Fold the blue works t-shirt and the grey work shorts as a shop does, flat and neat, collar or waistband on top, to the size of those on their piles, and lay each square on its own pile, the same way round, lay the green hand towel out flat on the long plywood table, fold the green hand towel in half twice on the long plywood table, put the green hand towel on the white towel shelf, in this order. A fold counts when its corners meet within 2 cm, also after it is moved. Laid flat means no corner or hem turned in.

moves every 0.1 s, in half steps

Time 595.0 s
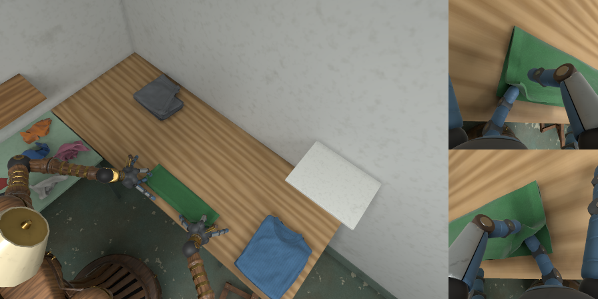C561 R493920369519573565480568429016t500481677i633500668m500517676r369500668e507846225 L407921435561573531565432533029t500524679i646500657m500476679r354500658e260860420

Rm500502501r501500501
Rt500499501i502500499m500502501r497500498
Ri504500496m500502501r494500496
R499498497i505500496r494500496 L498498499499500502500
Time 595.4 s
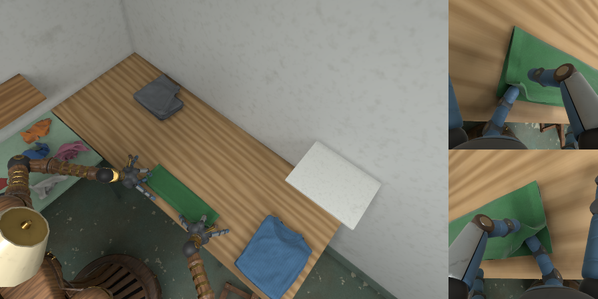C561 R493920369519573565480568429020t500479678i637500665m500519677r365500666e507846225 L407921435561573531566432533029t500524679i646500657m500476679r354500658e260860420

R498500495496500500500m500502501r494500496 L496498498498500505500
R497502492489500504500i502500498r495500497 L495500496496500509500
R495502491485500504500t500499500i502500498r497500497 L492502494494500513500
R494502484485500504500r498500498 L484502493494500515500
